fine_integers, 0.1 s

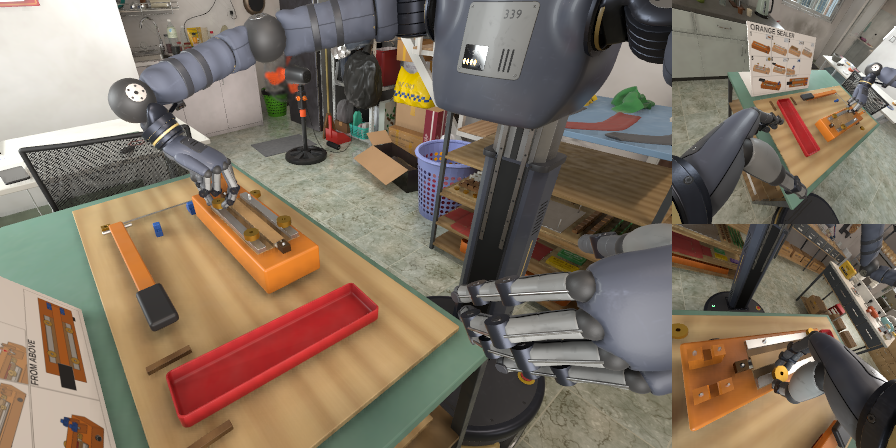R 562 -274 102, 0 0 -100, -68 73 0, 18, tips 15 29 125, 24 62 126, 7 64 125, -10 43 56, -22 42 50. L 517 297 255, -36 -74 -57, -93 31 18, 96, tips 15 12 123, 21 -106 124, 4 -106 125, -13 -107 122, -28 -104 102. Base. Camera 766 371 441, -51 -67 -54, -78 63 -3
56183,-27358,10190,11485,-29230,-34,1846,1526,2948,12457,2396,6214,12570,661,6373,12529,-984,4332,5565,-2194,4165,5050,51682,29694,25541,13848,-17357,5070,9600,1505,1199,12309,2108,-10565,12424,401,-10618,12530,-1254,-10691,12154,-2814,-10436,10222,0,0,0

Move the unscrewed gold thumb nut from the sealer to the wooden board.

56292,-27319,10675,11472,-29224,-11,340,1497,4243,12123,2272,5574,12386,610,5800,12328,-994,4354,5551,-2161,4166,5048,51711,29734,25522,13846,-17357,5073,9600,1502,1196,12309,2112,-10563,12425,401,-10617,12531,-1257,-10692,12154,-2817,-10435,10223,-4,1,-5
